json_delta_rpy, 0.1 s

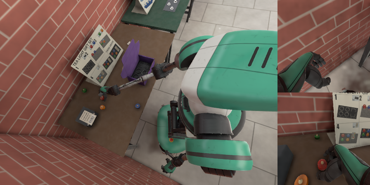R 673 -150 849, 45 36 -82, 63 -77 0, 36, tips 15 11 124, 16 82 125, 6 43 74, -10 40 66, -22 39 60. L 165 334 538, 21 -14 -97, -51 -86 1, 46, tips 15 -16 125, 21 -77 125, 4 -77 125, -12 -78 122, -27 -79 109. Base. Camera 218 184 1784, 15 -37 -92, -99 -5 -14

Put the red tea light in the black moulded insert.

{"right": {"position": {"x": 0.1, "y": 0.1, "z": -1.4}}}
